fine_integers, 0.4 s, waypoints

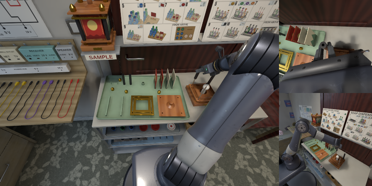R 568 -256 193, 60 24 -76, 37 -93 0, 17. Base. Camera 17 148 691, 62 -3 -78, -6 -100 0
56834,-25566,19338,-27832,-5426,-10198,1671,0,0,0

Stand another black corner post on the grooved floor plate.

56840,-25672,13916,-27832,-5424,-10188,10,-5,-5,1
